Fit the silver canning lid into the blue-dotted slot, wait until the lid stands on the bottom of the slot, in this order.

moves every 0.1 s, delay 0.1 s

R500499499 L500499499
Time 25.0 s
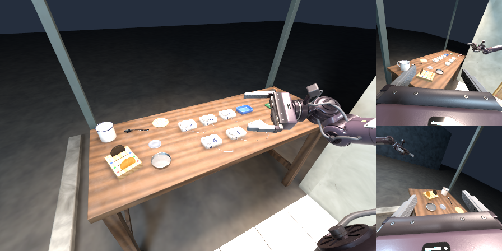C537 R544569363401507511507457590110e613531283 L380571294560507579579487441110e384586178

hold
Re504506495
Re507510492
R501499498e506509493
Re505508494
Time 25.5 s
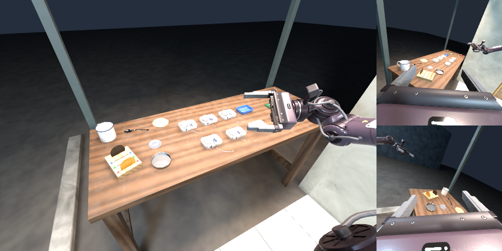C537 R544569363401507511507457590110e614533281 L380571294560507579579487441110e384586178

R499501499498500500472
R497502501495501500500
R493504503489503499500
R488507505480504499500
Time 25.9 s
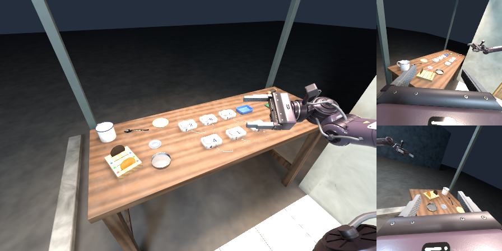C537 R543570364401507512508460591082e616535280 L380571294560507579579487441110e384586178

R484511508472506499500
R478515511465509499500
R472518514460511499500
R467520516458512500500e500515513
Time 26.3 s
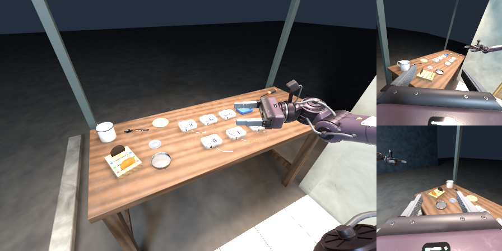C537 R536575368402514516516501599082e615534281 L380571294560507579579487441110e384586178

R463521519458514501500
R461521520458516502500
R461521520459517502500
R463519520461517503500
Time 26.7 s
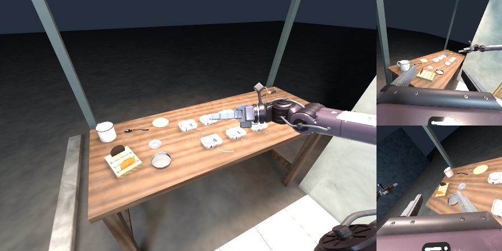C537 R519585376406525522534560573082e615544289 L380570294560507579579487441110e384586178

R465519520462518503500e481576530 L501500498
R463519520462519504500e469567533
R459520518462520504500e461551534
R459521518462522505500
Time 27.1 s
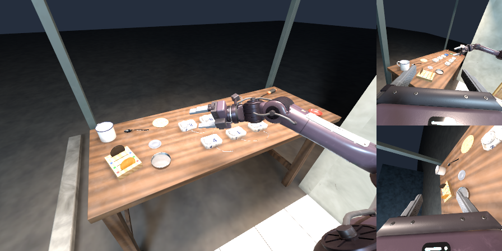C537 R502594386411536529541590515082e607573302 L380571294560507579579487441110e384586178

R459522519462523506500 L500499499
R461523519463524507500
R462523519464526507500e449524522
R464525519465527508500
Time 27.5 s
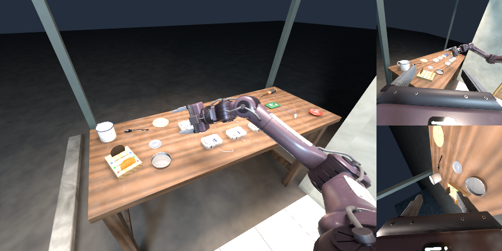C537 R484604395418547534526582450082e588588314 L380571294560507579579487441110e385586178

R464528519466528509500 L501499498
R467531518468529509500
R469532517469529509500
R474532515472528509500
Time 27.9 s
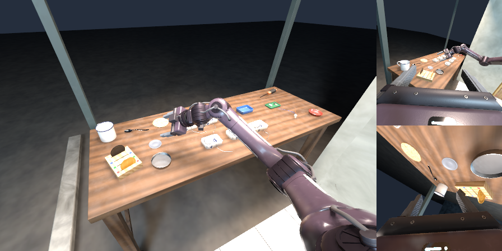C537 R468617403427556539487545411082e566596321 L381571294560507579579487441110e385586178

R480532512476526509500
R486529509482521507500
R491525506488515505500
R495518504494508503500
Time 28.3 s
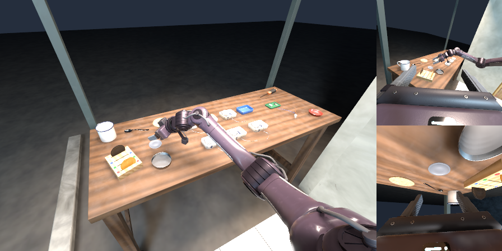C537 R457631408435563543450507414082e550599321 L381571294560507579579487441110e385586177

R498513502498503501500
R500506501
R501502500
R501500500
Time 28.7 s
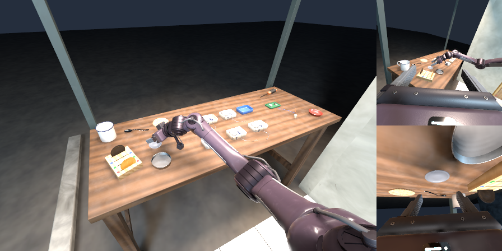C537 R455637410437564544443500418082e546600320 L381571294560507579579487441110e385586177

hold
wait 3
R502499499
R503498499
hold
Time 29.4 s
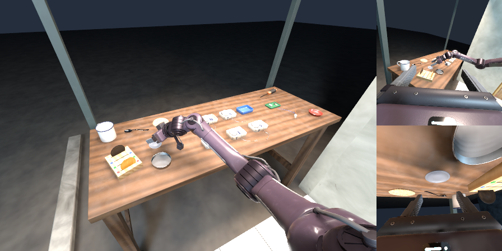C537 R455637410437564544443500418082e546600320 L381571294560507579579487441110e385586178

hold
R499505500
R497511502
R497515502
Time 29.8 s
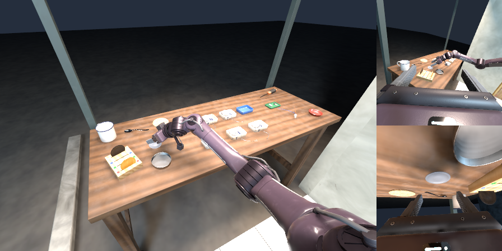C537 R455639410437564544443500418082e546600320 L381571294560507579579487441110e385586178

R498516502
R499515501
R500512500
R502510499
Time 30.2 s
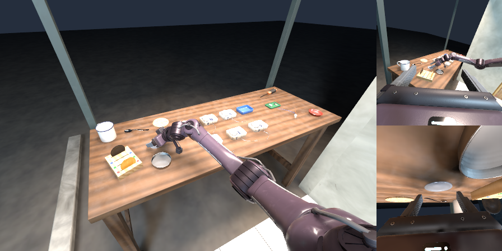C537 R453646412437564544443500418082e543600320 L381571294560507579579487441110e385586177

R502507498
R501503499
hold
R501500499
hold
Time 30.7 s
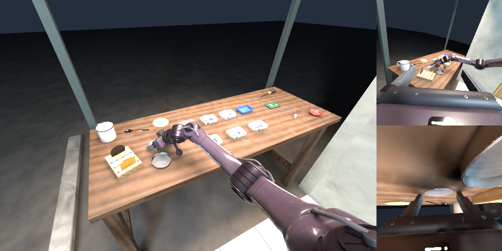C537 R453649411437564544443500418082e542601320 L381571294560507579579487441110e385586178

R501500499500500500481
hold
hold
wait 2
R502500501500501500500
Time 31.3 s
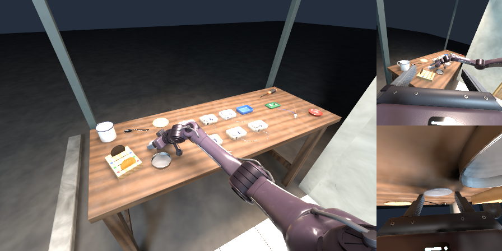C537 R453649411437564543443500418068e542601320 L381571294560507579579487441110e385586178

hold
hold
R501500499
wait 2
R501494499500499499500
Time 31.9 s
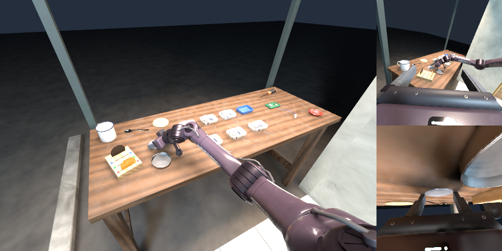C537 R453649412437564544443500418067e542601320 L381571294560507579579487441110e385586178

R501486498502498498500
R499475497507494495500
R497468494512488491500
R493461491517482486500
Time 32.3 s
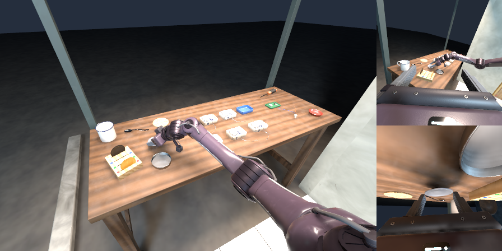C537 R453641410438565544449510414067e544600320 L381571294560507579579487441110e385586177

R489459487522476481500
R485460484525473478500
R483463481525472477500
R482470479524472478500
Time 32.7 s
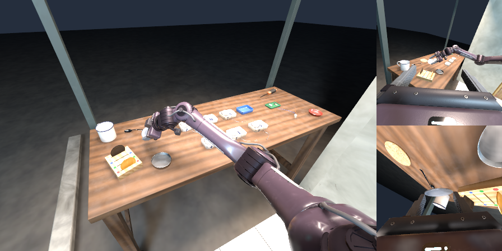C537 R447624405442568545492550414067e546592325 L381571294560507579579487441110e385586177

R481479478524472478500
R481490478524472478500
R481497479523471477500
R482500480522471477500
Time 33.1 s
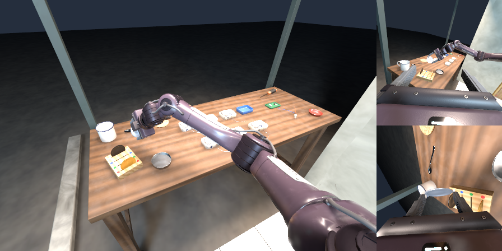C537 R438617395446571546546570446067e543582329 L381571294560507579579487441110e385586178

R482501480522470478500
R482502479522469477500
R484501480521470477500
R485501482520470477500
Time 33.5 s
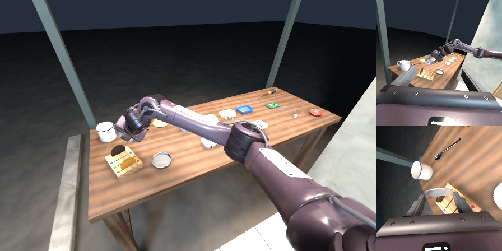C537 R429618386450574546583556501067e537575330 L381571294560507579579487441110e385586178

R487503485520469477500
R491509489519470479500
R494515491517473481500
R497519494513479485500
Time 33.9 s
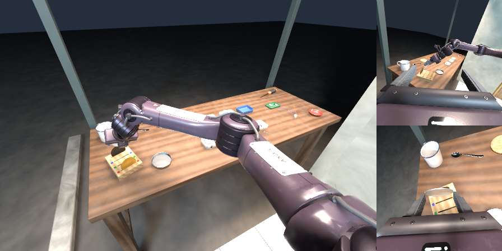C537 R424621381455576547583518552067e530567330 L381571294560507579579487441110e385586178

R499521497508486489500
R500520498504493495500
R501517498
R502511499500500500500
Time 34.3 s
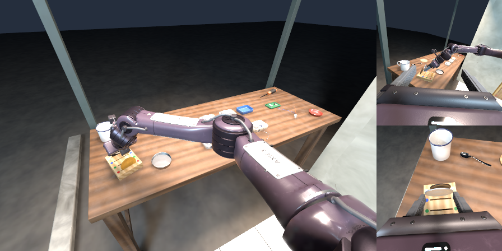C537 R422630379456577547574500568067e526567329 L381571294560507579579487441110e385587178

R502504500
hold
R501500499
hold
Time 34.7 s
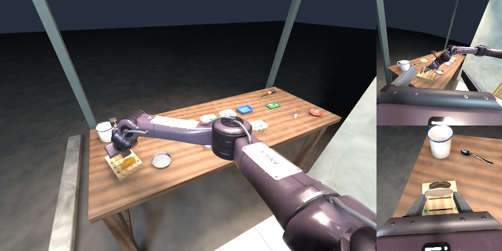C537 R422633380457577547574500568067e526568329 L381571294560507579579487441110e385587178

hold
R502499499
R503501498
R503503498501499500500
R503504498
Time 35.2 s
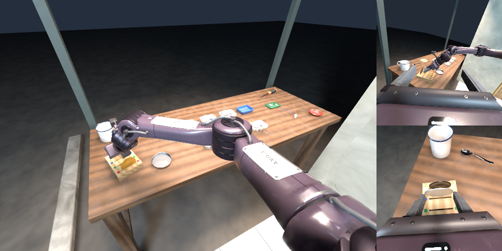C537 R423633379457577547574500568067e526569329 L381571294560507579579487441110e385587178

R503504498
R502504499
R502504499
R501504499
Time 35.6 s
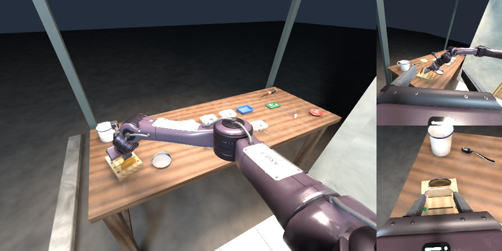C537 R423635379456577547573499568067e527570329 L381571294560507579579487441110e385587178

R501504500
R502504499
R502504499
R502504500
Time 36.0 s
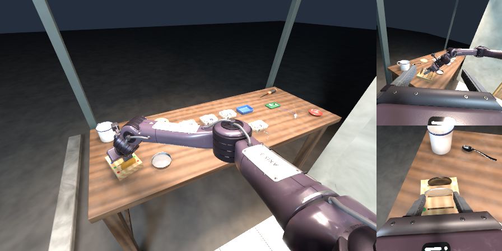C537 R423638379456577547573499568067e527571329 L381571294560507579579487441110e385586178

R501504500
R501504499
R501504499
R502504499
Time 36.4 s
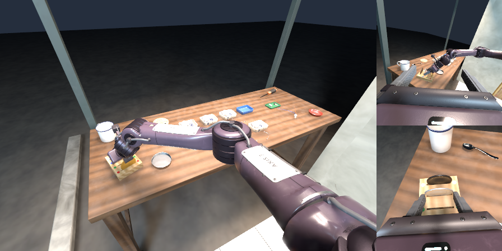C537 R423640379456577547573499568067e527572329 L381571294560507579579487441110e385586178

R502504499
hold
hold
R501499499499500500515
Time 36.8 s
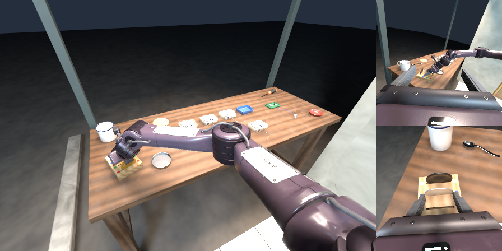C537 R423642379456577547573499568067e527573329 L381571294560507579579487441110e385586178

hold
hold
hold
hold
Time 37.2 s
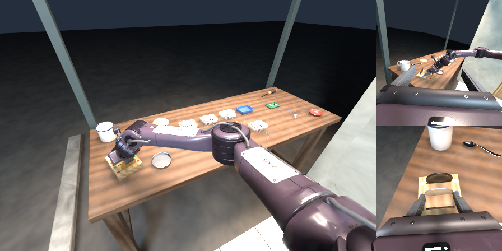C537 R423642379456577547573500568067e526572329 L381571294560507579579487441110e385586178

hold
hold
R502494499
R503488498
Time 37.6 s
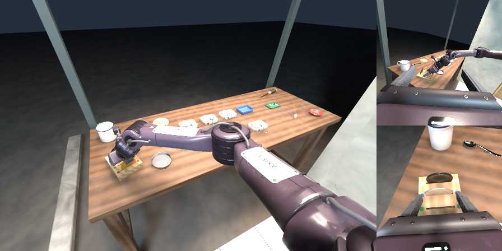C537 R423642379456577547573500568082e526573329 L381571294560507579579487441110e385586178

R507479495
R510472490
R513468486
R515469484
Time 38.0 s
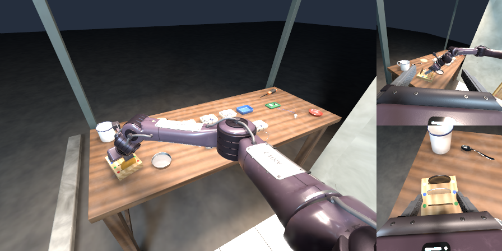C537 R426633376456577547573500568082e530569330 L381571294560507579579487441110e385587178

R515476486
R511484489500500500500e507490502
R506492494e502493501
hold
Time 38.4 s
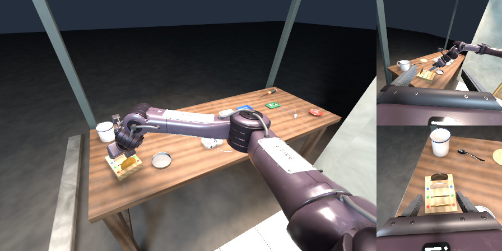C537 R431623371456577547573500568082e537564332 L381571294560507579579487441110e385586178

hold
hold
hold
hold
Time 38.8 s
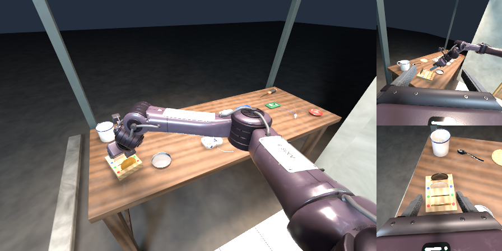C537 R431622370456577547573500568082e537564332 L381571294560507579579487441110e385586178

hold
hold
hold
hold
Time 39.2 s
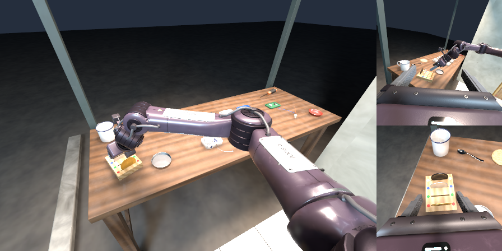C537 R431622370456577547573500568082e537564332 L381571294560507579579487441110e385586178

hold
hold
hold
hold
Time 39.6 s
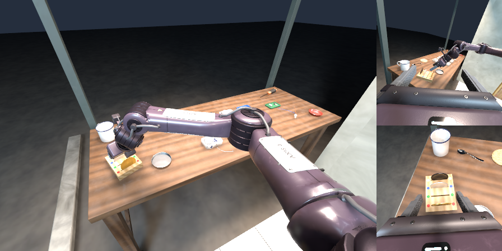C537 R431622370456577547573500568082e537564332 L381571294560507579579487441110e385586178

hold
hold
hold
hold
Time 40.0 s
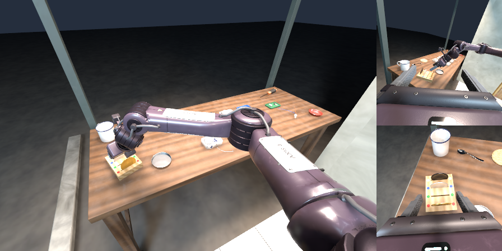C537 R431622370456577547573500568082e537564332 L381571294560507579579487441110e385586178

done
